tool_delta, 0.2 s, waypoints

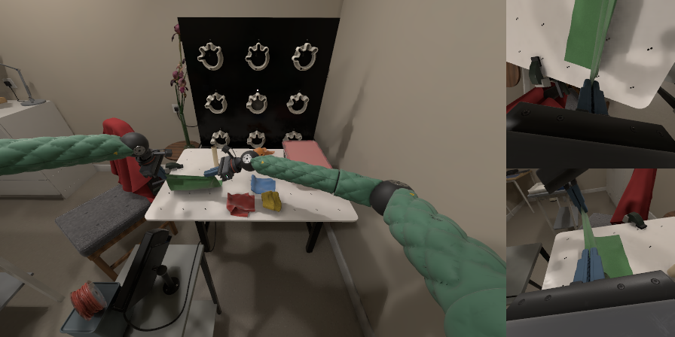R -204 509 644, -93 37 5, 1 -11 99, 2. L -398 516 638, 10 94 32, 0 33 -95, 2. Base. Head 2 36. Camera 638, 0 60 80, 100 0 0

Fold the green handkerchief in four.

R471455510498489496502 L495557528514500502501 B500500500 E496495
